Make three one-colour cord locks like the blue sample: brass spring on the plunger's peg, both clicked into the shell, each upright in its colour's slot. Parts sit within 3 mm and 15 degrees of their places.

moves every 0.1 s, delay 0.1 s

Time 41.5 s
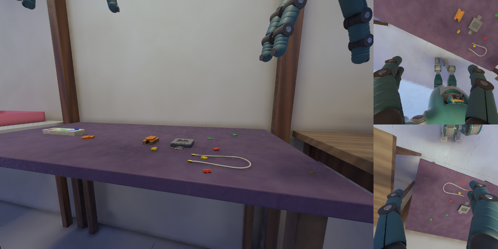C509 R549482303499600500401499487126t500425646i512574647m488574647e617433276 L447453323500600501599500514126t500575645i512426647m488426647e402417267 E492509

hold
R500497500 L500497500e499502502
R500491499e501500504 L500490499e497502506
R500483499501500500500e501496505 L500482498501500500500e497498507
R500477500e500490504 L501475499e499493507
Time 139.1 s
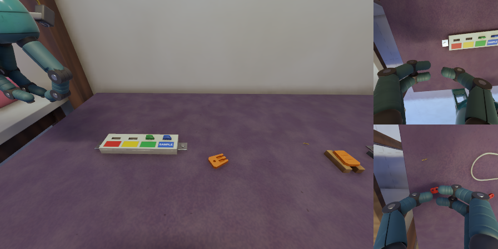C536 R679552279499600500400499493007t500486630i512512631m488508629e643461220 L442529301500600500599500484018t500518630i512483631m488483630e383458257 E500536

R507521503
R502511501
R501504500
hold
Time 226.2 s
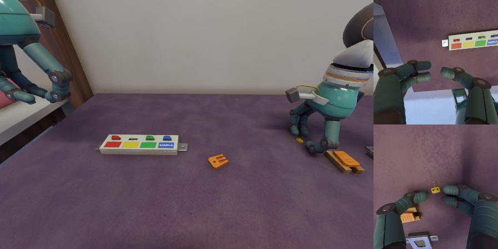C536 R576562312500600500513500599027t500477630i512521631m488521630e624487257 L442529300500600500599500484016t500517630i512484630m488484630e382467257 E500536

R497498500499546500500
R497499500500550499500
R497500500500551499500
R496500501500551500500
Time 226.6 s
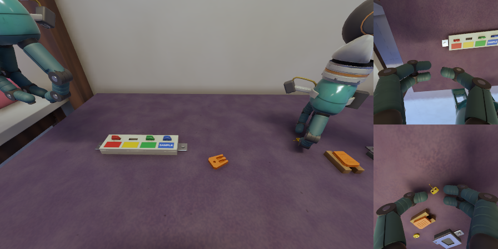C536 R575561312500600500565500576027t500477630i512522631m488521630e623488257 L442529300500600500599500484016t500517630i512484630m488484630e382467257 E500536

R496502501500551500500
R497503500500550500500
R498504500499539500500
R499505500500520500500
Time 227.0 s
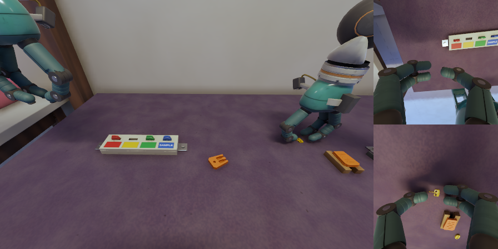C536 R573561312500600500599500512027t500477630i512522631m488521630e622492257 L442529301500600500599500484016t500517630i512484630m488484630e382467257 E500536

R500504501
R500502500
hold
hold
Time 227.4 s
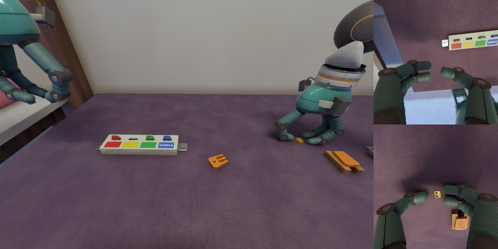C536 R573563313500600500600500494027t500477630i512521631m488521630e621493257 L442529301500600500599500484016t500517630i512484630m488484630e382467257 E500536

R500501500500499500500t500507500i500495500m500496501
R499501499500496500500
R499501499499495500500i500495500m500495500
R499500500t500503500i500496500m500495500
Rt500499499i500499499m500499499
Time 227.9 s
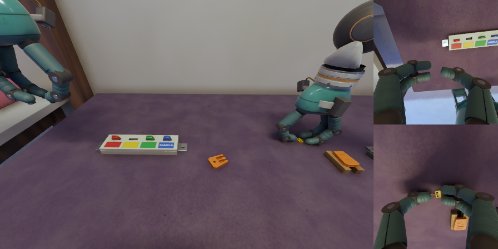C536 R573563312500600500600500499016t500484630i512517630m488517631e621493257 L442529300500600500599500484016t500517630i512484630m488484630e382467257 E500536

Rt500501498i500497499m500498499
Rt500502498i500497499m500498499
R500500500
R500501500t500500502i500500501m500499501
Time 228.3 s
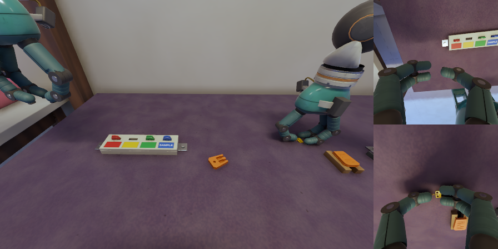C536 R573563312500600499600500499012t500485628i512514630m488515630e621493258 L442529300500600500599500484016t500517630i512484630m488484630e382467257 E500536

R500500500t500500501i500500501m500499500
Rt500502500i500498500m500498500
Rt500503498i500497499m500497499
Rt500503499
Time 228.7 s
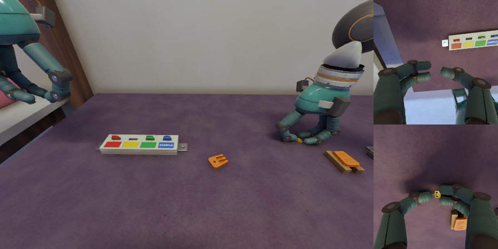C536 R572563312500600499600500499010t500486629i512513630m488513630e621493258 L442529301500600500599500484016t500517630i512484630m488484630e382467257 E500536

hold
Rt500497502i500503501m500503501
Rt500492502i500508501m500508501
Rt500491501i500509501m500509501
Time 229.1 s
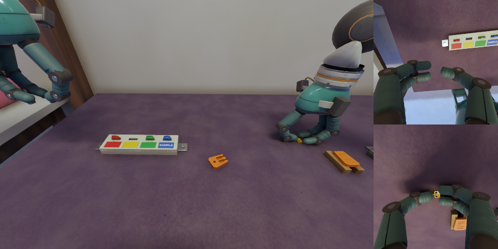C536 R572563312500600499600500499011t500485629i512513630m488513630e621493258 L442529301500600500599500484016t500517630i512484630m488484630e382467257 E500536

Rt500492500i500506500m500505500
Ri500502500m500501500
Rt500497500
Rt500501500i500499500
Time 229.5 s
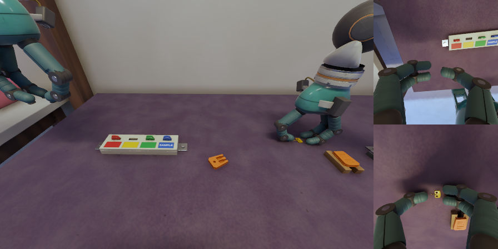C536 R573563312500600499600500499026t500477629i512520631m488520631e621493258 L442529301500600500599500484016t500517630i512484630m488484630e382467257 E500536

Rt500503500
hold
Rm500499500
Rt500503499i500498499m500497499
Rt500501500i500499500m500499500
R500498500
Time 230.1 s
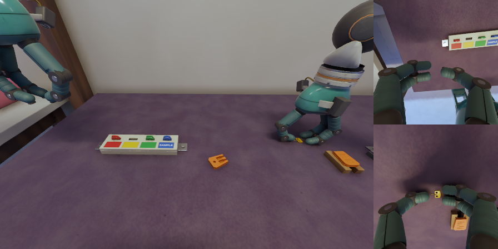C536 R573563312500600499600500499021t500480629i512519630m488518630e621493258 L442529300500600500599500484016t500517630i512484630m488484630e382467257 E500536

R500496500
R501488499
R502479496
R507471486
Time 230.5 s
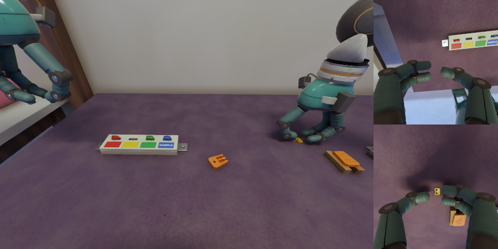C536 R573559312500600500600500499021t500481629i512518630m488518630e621492257 L442529301500600500599500484016t500517630i512484630m488484630e382467257 E500536

R512468474
R517471464
R520477458
R522485454
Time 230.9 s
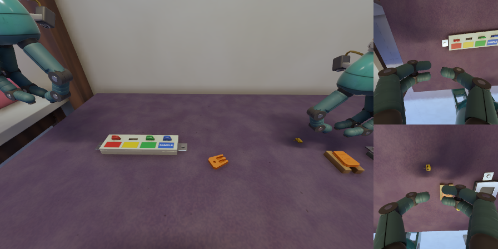C536 R578547300500600500600500499021t500481629i512518630m488518630e630483250 L442529300500600500599500484016t500517630i512484630m488484630e382467257 E500536

R522491453
R522500452
R522507452
R520516458
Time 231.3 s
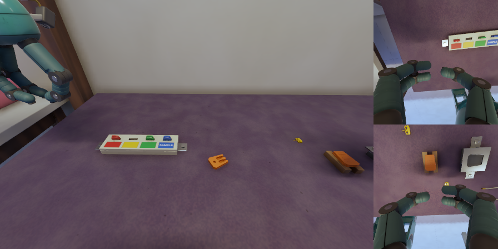C536 R588544280500600500600500499021t500481629i512518630m488518630e640471233 L442529301500600500599500484016t500517630i512484630m488484630e382467257 E500536

R517525465500500500500
R511528477
R505524489
R501515497
